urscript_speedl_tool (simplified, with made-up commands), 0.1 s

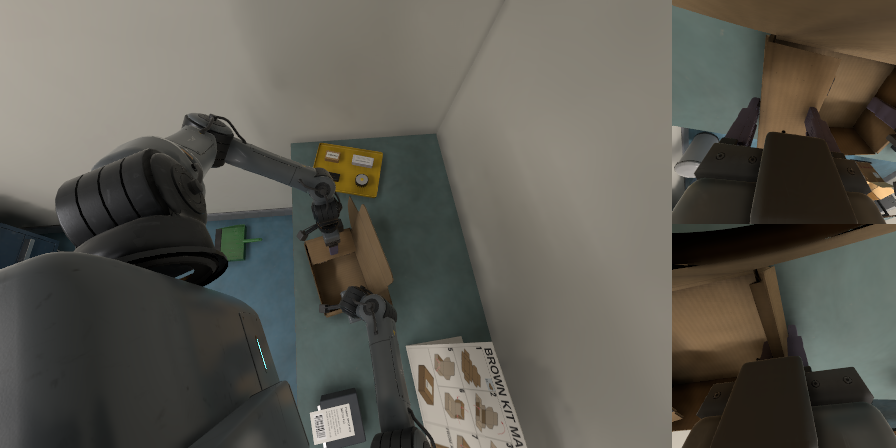R 52 955 65, 0 100 0, 31 0 -95, 13. L -18 898 280, 5 99 -16, 30 -17 -94, 66. Base. Head 66 69. Camera 1778, 0 93 36, 100 0 0

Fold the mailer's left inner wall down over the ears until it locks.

right: speedl(in_tool([0.000, 0.000, 0.000, 0.00, 0.00, 0.00]), a=5)
right: rq_move(253)
left: speedl(in_tool([0.001, -0.052, 0.034, 0.15, 0.02, 0.00]), a=5)
left: rq_move(145)
set_base([0.000, 0.000, 0.00])
set_head([0.00, 0.00])
